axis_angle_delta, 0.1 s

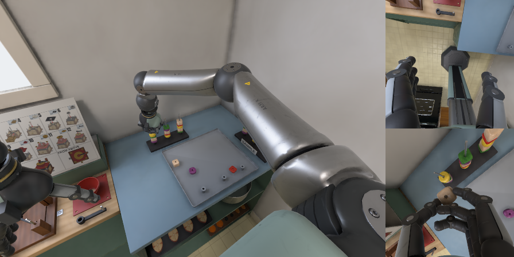R 733 -186 191, 36 -6 -93, -59 -79 -17, 0, tips 0 -26 145, 23 14 147, 0 -15 123, -23 -20 110. L 390 134 365, 0 0 -100, 0 -100 0, 126, tips 0 76 145, 23 -74 147, 0 -74 147, -23 -74 147. Base. Head -32 42. Camera 128 -44 728, 63 -39 -67, -53 -85 0

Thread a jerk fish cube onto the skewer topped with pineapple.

right position: 1.7 0.5 1.3; rotation: -0.22 -0.97 0.06 0.3; thumb: 0.0 0.3 -0.1; index: 0.0 -0.3 -0.1; middle: 0.0 0.0 0.0; ring: 0.0 0.0 0.0
left position: 0.0 0.0 0.0
base: 0.0 0.0 0.0
